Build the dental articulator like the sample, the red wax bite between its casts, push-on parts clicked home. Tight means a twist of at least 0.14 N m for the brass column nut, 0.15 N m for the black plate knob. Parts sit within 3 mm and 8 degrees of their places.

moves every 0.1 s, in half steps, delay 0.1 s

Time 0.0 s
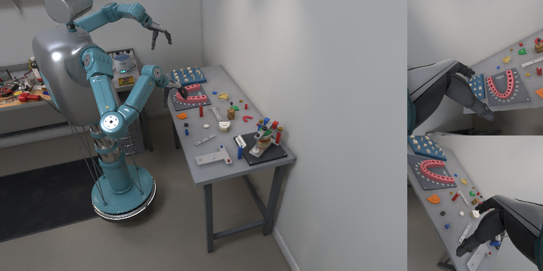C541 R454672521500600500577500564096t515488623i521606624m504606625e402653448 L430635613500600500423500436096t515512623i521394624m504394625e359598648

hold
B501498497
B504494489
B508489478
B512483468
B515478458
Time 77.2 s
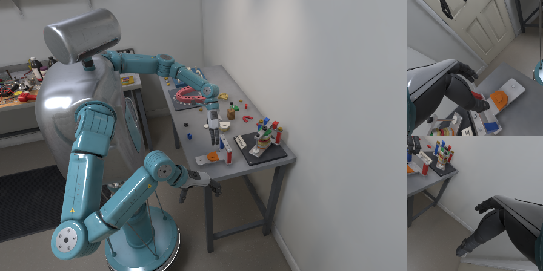C541 R488672376500600500596500528096t515488623i521606624m504606625e411653329 L501700482500600500479500598065t515493625i524414625m507414625e442636546

hold
hold
hold
L501502498
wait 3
B503503495
B510510481
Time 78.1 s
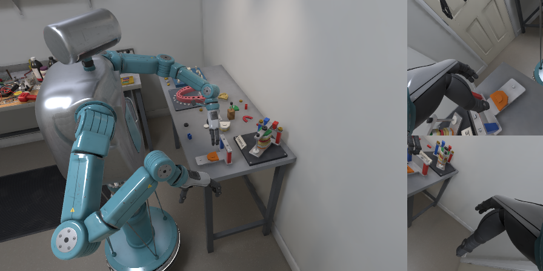C541 R487672375500600500596500528096t515488623i521606624m504606625e411653330 L501701481500600500480500598065t515493625i524414625m507414625e443636546

B520520464
B528527450
B532530444
B530529446
B524523457
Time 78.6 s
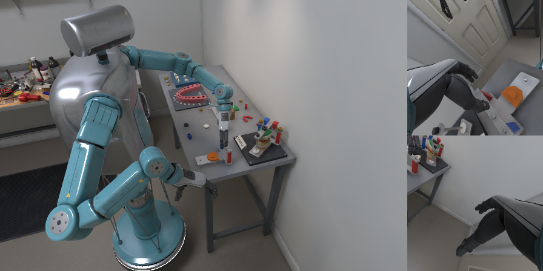C541 R484672376500600500599500510096t515488623i521606624m504606625e400653344 L516701478500600500497500600065t515493625i524414625m507414625e470636551

B514514475
L496498498
hold
hold
hold
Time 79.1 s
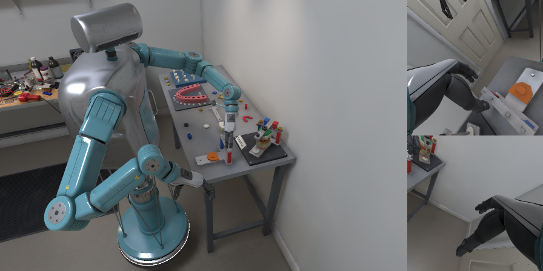C541 R482672375500600500600500506096t515488623i521606624m504606625e398653348 L519700476500600500502500600065t515493625i524414625m507414625e477636552

hold
hold
hold
hold
R500504500
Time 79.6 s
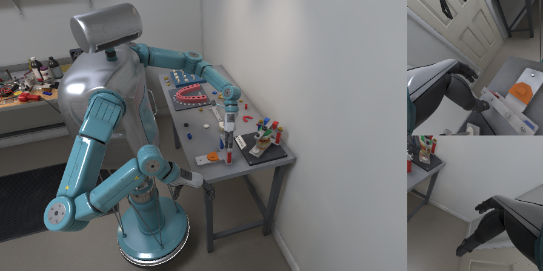C541 R483672376500600500600500506096t515488623i521606624m504606625e398653348 L519700476500600500502500600065t515493625i524414625m507414625e476636552

R500508500e503514503 L500498500e503502503
R501514498e507532509 Le504506506
R503520499e511548515 Le505510509
R503526499e512546514 Le507510509
R502534501501500503500e508540506 Le508514512
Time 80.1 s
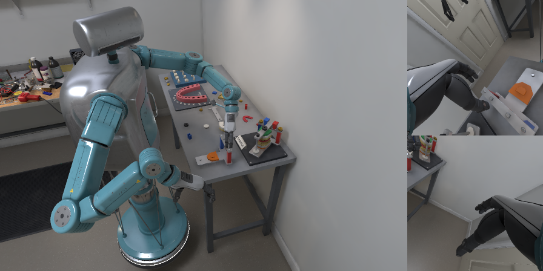C541 R483677376500600500600500506096t515488623i521606624m504606625e399662350 L519700476500600500502500600065t515493625i524414625m507414625e478638553

R502540501e506536500 L500498500e508516512
R504544500499500502500e506536500 Le510518513
R504546500498500504500e506538500 Le510518513
R504548500e506538500 L500498500e511520511
R504552500500500504500e504540500 Le511520511
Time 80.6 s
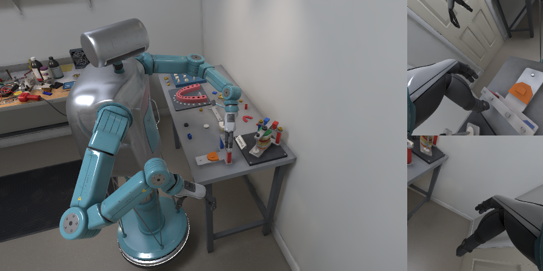C541 R484689376497600500600503506096t515488623i521606624m504606625e400671351 L519700476500600500502500600065t515493625i524414625m507414625e480643556

R504554500e504540500 Le511520511
R504552502500500504500e506540500 Le511522511
R504548502e506540500 Le511522509
R504546500498500504500e507540499 L500500500e511520509
R503542499e507536499 Le511520509
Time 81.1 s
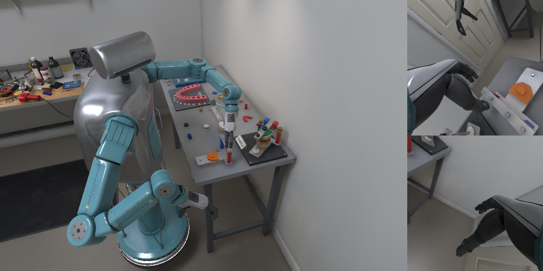C541 R485702376493600500600507506096t515488623i521606624m504606625e402682351 L519700476500600500502500600065t515493625i524414625m507414625e483648559

R503536499501500503500e504530500 Le508518506
R502532501501500503500e504524500 L500500500e507514505
R502526501e504518500 L500502500e504510502
R502520501499500502500e504514500 Le504508502
R502512501
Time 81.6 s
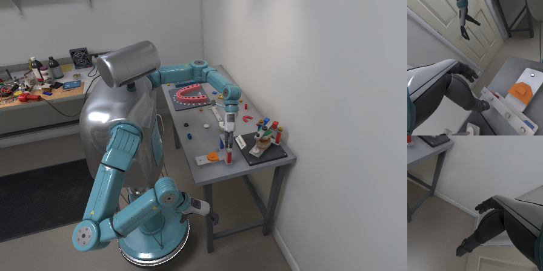C541 R485710376491600500599509506096t515488623i521606624m504606625e403688351 L519700476500600500502500600065t515493625i524414625m507414625e485652561

hold
hold
hold
L501502522500494500500t500502500i500498500m500498500
R500500500 L501502548500488500500t500507500i500492500m500492500
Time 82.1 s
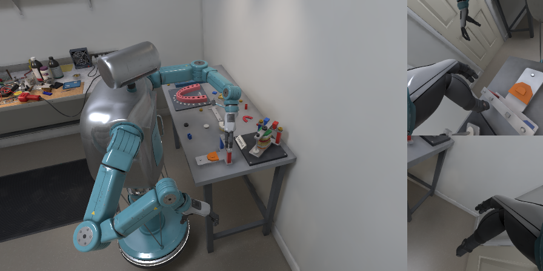C541 R485711376491600500599509506096t515488623i521606624m504606625e403689351 L519700477500600500500500600065t515494625i524413625m507413625e484652562

L501502581500478500500
L502504603500466500500
L504504619500458500500
L504504625499452502500e425488590
L503504627499446502500
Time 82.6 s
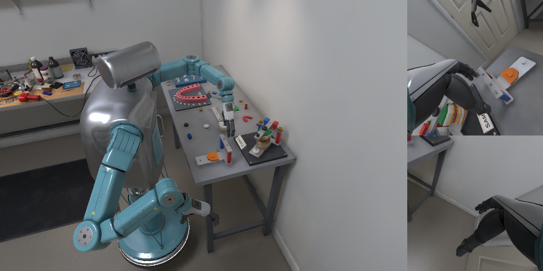C541 R485711376491600500599509506096t515488623i521606624m504606625e403689351 L520701505500600500469500595079t515500625i524406625m507406625e470651584

L504504625500442500500
L504504625502438501500
L504504625502436501500
L504504625500434500500
L504504625500430500500
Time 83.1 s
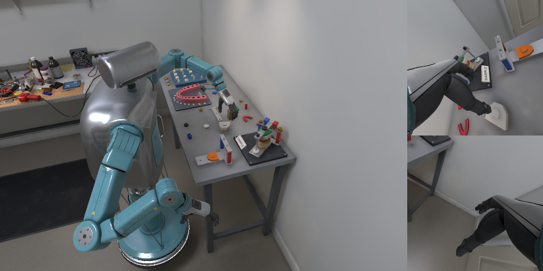C541 R485711376491600500599509506096t515488623i521606624m504606625e403689351 L521702538500600500422501563079t515500625i524406625m507406625e447649600

L504504625502428501500
L504502625502428501500
L506502626500428500500
L505502628500428500500
L503504627500428500500
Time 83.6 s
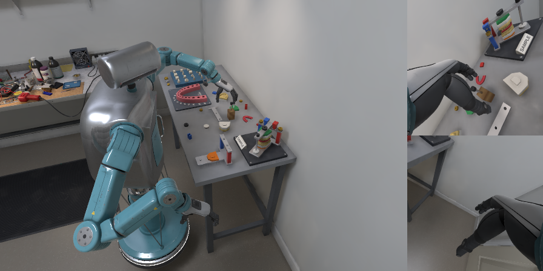C541 R485711376491600500599509506096t515488623i521606624m504606625e403689351 L521703572500600499400500502079t515500625i524406625m507406625e432649605

L504504625500430500500
L505504623502432501500e492492503
L505504623502434501500
L506502626502436501500
L504504625500440500500
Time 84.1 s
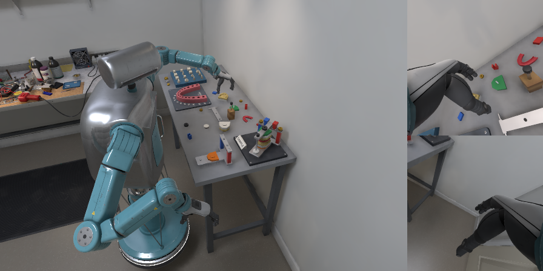C541 R485711376491600500599509506096t515488623i521606624m504606625e403689351 L522704605500600499418500443079t515500625i524406625m507406625e430648605

L503506623500444500500
L503516612502448501500
L504554569502454501500
L503590523502462501500
L502590501503474499500
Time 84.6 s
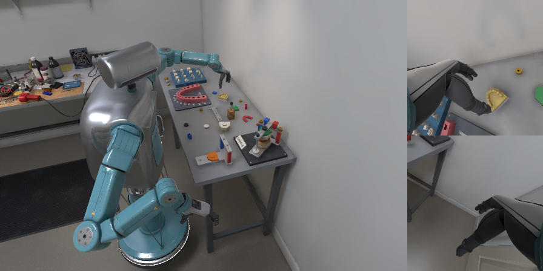C541 R485711376491600500599509506096t515488623i521606624m504606625e403689351 L522714628500600499451499413079t515500625i524406625m507406625e438651603

L502566496503484499500
L502534496500492500500e516504494
L501512498
hold
hold
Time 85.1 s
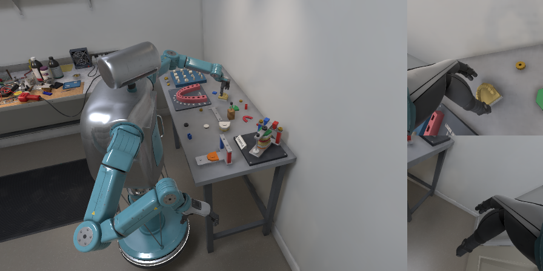C541 R485711376491600500599509506096t515488623i521606624m504606625e403689351 L523723627500600500458500409079t515500625i524406625m507406625e441653602

L499512502t500496500i500505500m500505500
L497526501
L497536501t500496500i500505500m500505500
L499538502t500496500i500505500m500505500
L500532500t500496500i500505500m500505500
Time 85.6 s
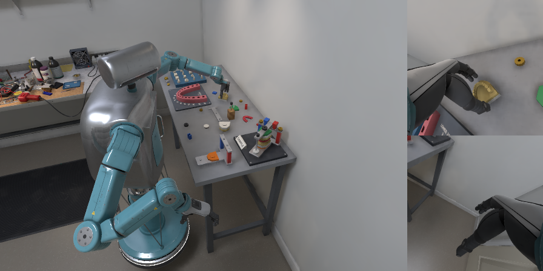C541 R485711376491600500599509506096t515488623i521606624m504606625e403689351 L522729628500600500458500409069t515496625i524412625m507412625e443656601

L500524500t500496500i500505500m500505500
L500512500t500496500i500505500m500505500
Lt500496500i500505500m500505500
Lt500496500i500505500m500505500
Lt500496500i500505500m500505500
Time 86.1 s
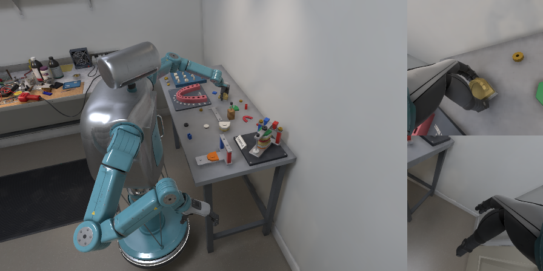C541 R485711376491600500599509506096t515488623i521606624m504606625e403689351 L522733628500600500458500409055t515491625i524420625m507420626e444657600

Lt500497500i499501500m500501500
Lt501490500i499504500m500504499
Lt501482498i499507499m500507498
Lt501481498i499509499m499508498
Lt501480498i499510499m499510498
Li499511499
L499500502t501481497
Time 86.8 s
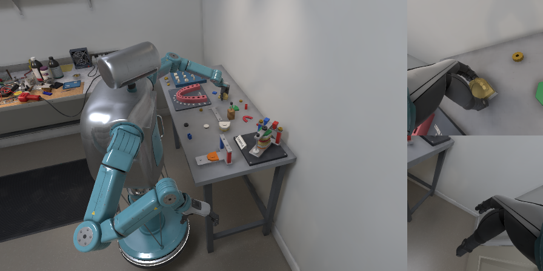C541 R485711376491600500599509506096t515488623i521606624m504606625e403689351 L522733628500600500458500409053t515488625i523421625m506421625e444657600

Lm500510498
hold
hold
L498478499500502500500
L498450499500508500500
L500416500500524500500
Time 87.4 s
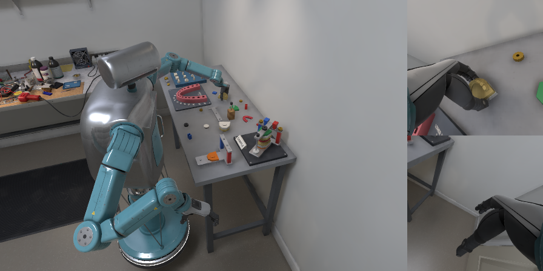C541 R485711376491600500599509506096t515488623i521606624m504606625e403689351 L522730628500600500457500410053t515489624i523421626m506421625e441655602

L500394494500540500500
L496388472500554500500
L491396444500562500500
L487424412500570500500t500480498i500510499
L482452388498574499500
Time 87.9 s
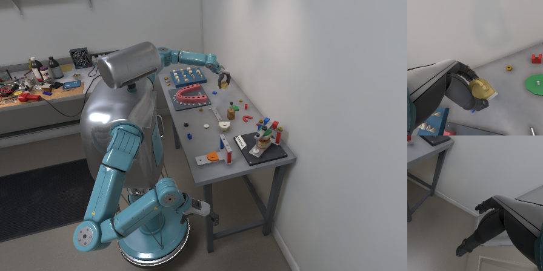C541 R485711376491600500599509506096t515488623i521606624m504606625e403689351 L521704620500600501423500437053t515489624i523421626m506421625e427648606

L479478379497580501500
L480492377497584501500
L482500377497586501500
L481500379497586501500
L482500384500586500500
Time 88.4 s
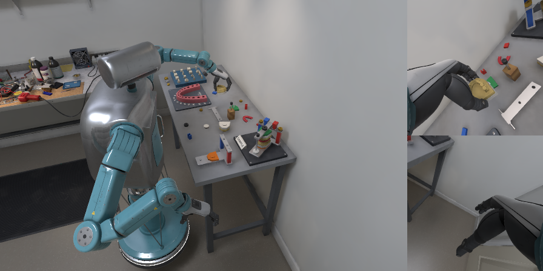C541 R485711376491600500599509506096t515488623i521606624m504606625e403689351 L516700588500600500400500506053t514489625i524421626m506421625e421647606

L481502386500586500500
L483502386497586501500e543498496
L485502387497586503500
L484500389499586502500
L482502388499588502500
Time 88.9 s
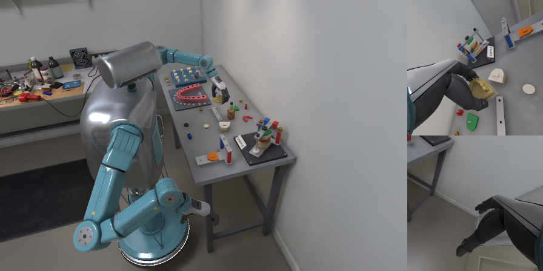C541 R485711376491600500599509506096t515488623i521606624m504606625e403689351 L511699559500600500434500575053t514489625i524421626m506421625e433648604

L481500390497588501500
L484500389497586501500e594504463
L482500388500586500500
L483500386500584500500
L481500381500584500500
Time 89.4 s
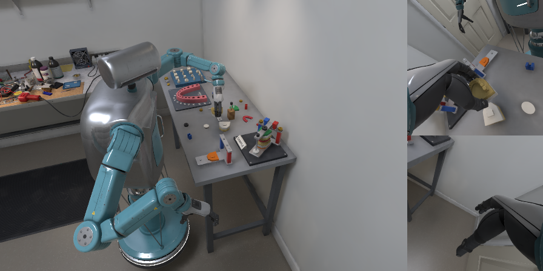C541 R485711376491600500599509506096t515488623i521606624m504606625e403689351 L507700529500600500507500600053t514489625i524421626m506421625e458650594

L479500379500584500500e606506408
L480500377498582499500e602502391
L480504377498580499500e592504378
L481524381500574500500t502480497e578516372
L482550393500568500500e558528373
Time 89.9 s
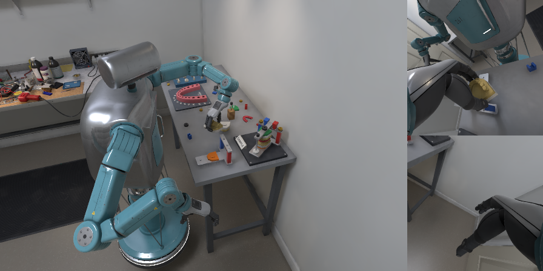C541 R485711376491600499599509506096t515488623i521606624m504606625e403689351 L502701497500600500574500568053t514489625i524421626m506421625e483652565

L487578423500560500500e538540390
L490594452498550499500e519546413
L494586478498536499500
L499562491499524497500
L501532498501512498500
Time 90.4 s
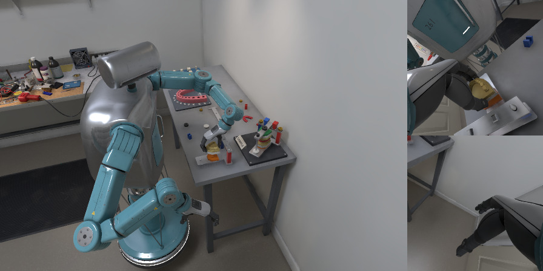C541 R485711376491600500599509506096t515488623i521606624m504606625e403689351 L499721482499600499596501528053t515489624i524421626m506421625e488662544

L500510500
hold
hold
L500500500499500502500
L499504497500498504500
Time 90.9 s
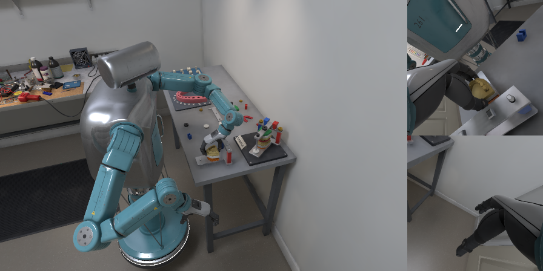C541 R485711376491600500599509506096t515488623i521606624m504606625e403689351 L499724482500600500597500525053t515489624i524421626m506421625e488663543

L499508497
L500510500499500502500
L500512500
L500512500
hold
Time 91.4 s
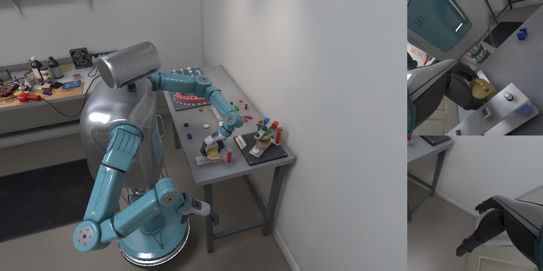C541 R485711376491600500599509506096t515488623i521606624m504606625e403689351 L499726482497600499597503525053t515489624i524421626m506421625e488665542

hold
L500502500
hold
Lt502485499i499507499m500507499
L500500500t500495500i500503500m500502500
Lt500501500i500499500m500499500
Lt500501500i500499500m500499500
L500500500t500502500i500498500m500498500
Lt500502500i500498500m500498500
L500498500t500505500i500493500m500494500
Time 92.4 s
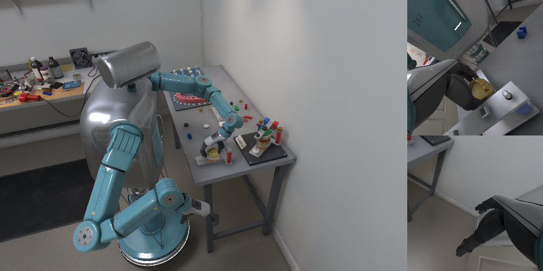C541 R485711376491600500599509506096t515488623i521606624m504606625e403689351 L499727482497600499597503525058t515491624i524419626m507419626e488665542

L500494500t500504500
L500488500t500501500
L500480500501500498500i500499500
L500474500502500496500
L500470500
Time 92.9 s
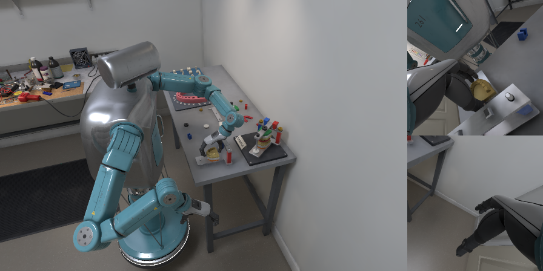C541 R485711376491600500599509506096t515488623i521606624m504606625e403689351 L499724482498600500597502525066t515494624i524413626m507413626e488663543

L500472500501500498500e504478506
L500482500501500498500
hold
hold
hold
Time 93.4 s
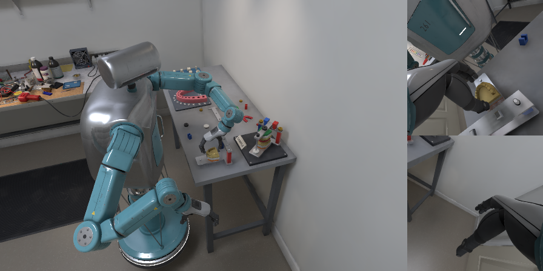C541 R485711376491600500599509506096t515488623i521606624m504606625e403689351 L499719482500600500597500525066t515494624i524413626m507413626e489660544

L501480503500490500500t500494500i500504500m500506500
L505458509500476500500t500489500i500509500m500511500
L518442529498456499500t500488500i500510500m500512500
L533438551500438500500t500489500i500511500m500513500
L543450568500426500500t500490500i500513500m500506500e468470597
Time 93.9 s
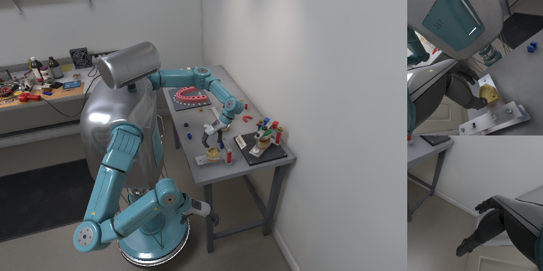C541 R485711376491600500599509506096t515488623i521606624m504606625e403689351 L503708488500600500585500553042t515482624i524423626m507426626e487656555

L547468574500422500500t500491500i500507500m500506500e459476598
L546486576499420502500t500497500i500506500e453488591
L545496573500420500500m500501500e450494583
L543500568500420500500t501494499i499505499m500504499e447492575
L542500565500420500500t500498500i500500499m500501500e446490566
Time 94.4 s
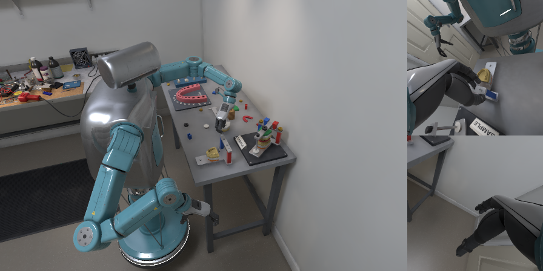C541 R485711376491600500599509506096t515488623i521606624m504606625e403689351 L514704507500600500528500596027t515475624i524434626m507432626e474652578

L541500563500420500500m500501500e447488558
L539500562500420500500i500498500
L537500561500418500500
L538500559500418500500
L536500559500420500500
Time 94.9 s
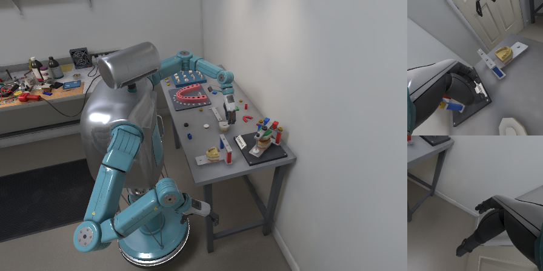C541 R485711376491600500599509506096t515488623i521606624m504606625e403689351 L525704524500600500455500589025t515473625i524433625m507433626e462649591

L536500559500420500500
L536500559500418500500e479482515
L537500557500418500500
L539500558501418498500
L540500560500418500500
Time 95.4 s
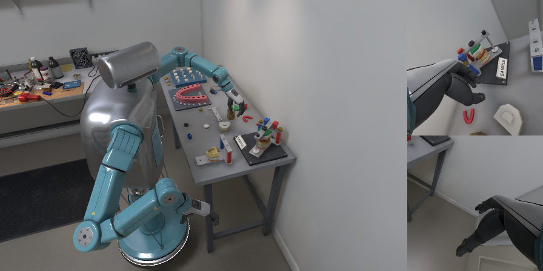C541 R485711376491600500599509506096t515488623i521606624m504606625e403689351 L535704539500600500407500536025t515473625i524433625m507433626e457646594

L540498560500418500500
L539500562500418500500
L539502562500418500500e528496479
L540502565502418501500e538494471
L542508565503418499500e543500464
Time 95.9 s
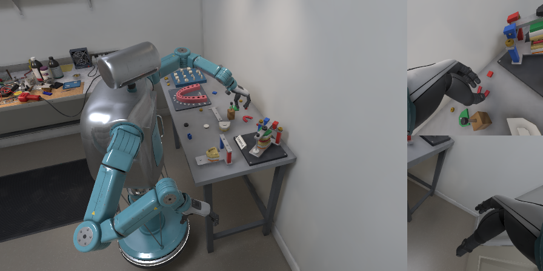C541 R485711376491600500599509506096t515488623i521606624m504606625e403689351 L545704556500600499407499463025t515473625i524433625m507433626e463646590

L543522564502418501500e549510456
L538544559500418500500e552522448
L531568550500418500500e557536437
L522586535502422501500
L515594521502430501500
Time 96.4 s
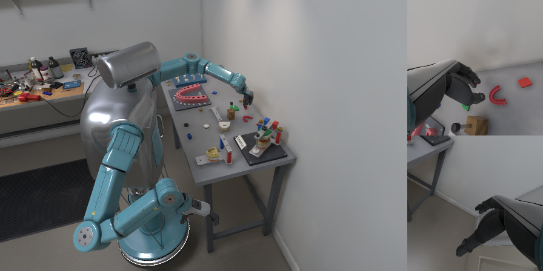C541 R485711376491600500599509506096t515488623i521606624m504606625e403689351 L554717570500600500456500410025t515473625i524433625m507433626e476653576

L507584509500446500500
L501562503500464500500
L498534499
L499512497500496500500
hold
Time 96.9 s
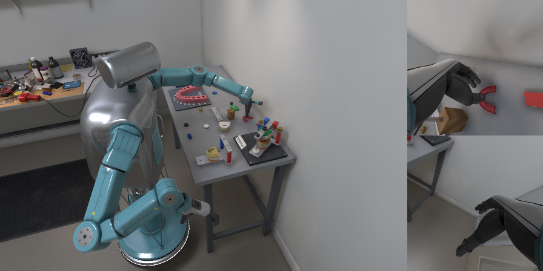C541 R485711376491600500599509506096t515488623i521606624m504606625e403689351 L555730572500600500483500402025t515473625i524433625m507433626e482661564

hold
L500512500500498500500t500499500i500501500m500501500
L500524500500496500500
L500526500
L501520498
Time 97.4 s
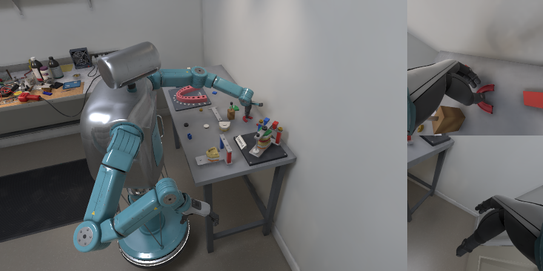C541 R485711376491600500599509506096t515488623i521606624m504606625e403689351 L555734572500600500485500401024t515473625i524434625m507434626e482663562

L500510500
L500504500
hold
Lm500499500
Lt500497500i500502500m500503500
Lt500495500i500504500m500505500
Lt500495500i500504500
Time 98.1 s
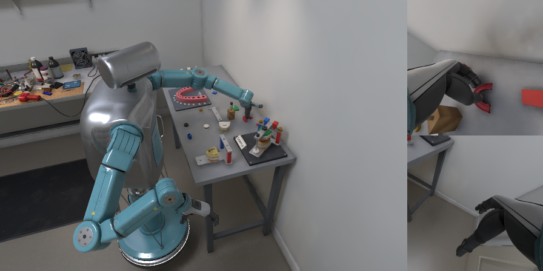C541 R485711376491600500599509506096t515488623i521606624m504606625e403689351 L555735571500600500484500401020t515471625i524435625m507437626e483664562

Lt500494500i500504500m500506500
Lt500494500i500504501m500506500
Lt500493499i500504500m500506499
Lt500497499i500506500m500501499
Li500507499
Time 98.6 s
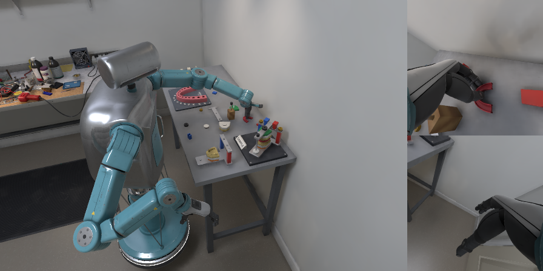C541 R485711376491600500599509506096t515488623i521606624m504606625e403689351 L555735571500600499484499401012t515468625i524441626m507442626e483664562

Lt500494498i500501499m499502499
Lt501490498i499501499m499505499
hold
Li499502499m500504499
Li499503499
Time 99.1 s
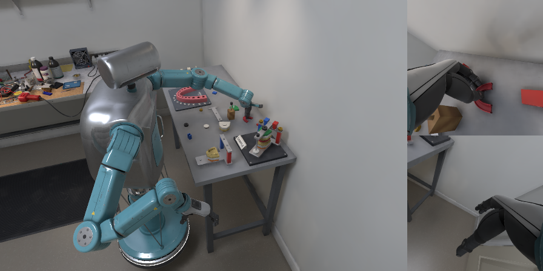C541 R485711376491600500599509506096t515488623i521606624m504606625e403689351 L555735571500600499484499401011t515468625i524441625m506443626e483664562

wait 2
L499494502
L499484502
L502476501
L500476500
L500486500
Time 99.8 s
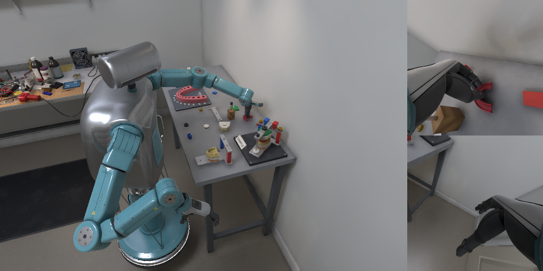C541 R485711376491600500599509506096t515488623i521606624m504606625e403689351 L555731572500600500485500401010t515467625i523441626m506443626e482662563

hold
hold
L500498500
hold
L500500500
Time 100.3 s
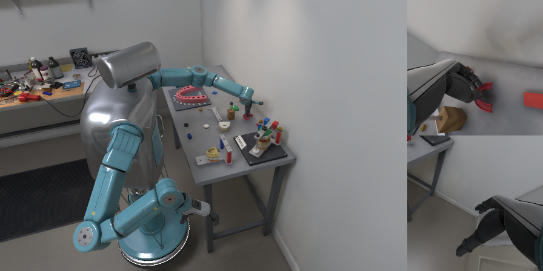C541 R485711376491600500599509506096t515488623i521606624m504606625e403689351 L555730571500600500484500401010t515467625i523441626m506443626e482662564

Le496520498
Lt499492498m500504498e492532499
Le493534497
Le493532495
Le494532493
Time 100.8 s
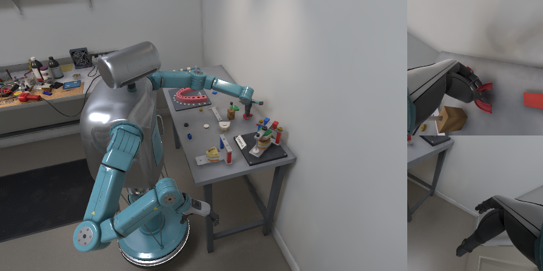C541 R485711376491600500599509506096t515488623i521606624m504606625e403688351 L555730572500600500485500401010t514467625i523441626m507442626e481668563

Lt500493498i500503499e492534492
Lt500494498e494532489
Le495528487
Li500502499e495528485
Le495526485
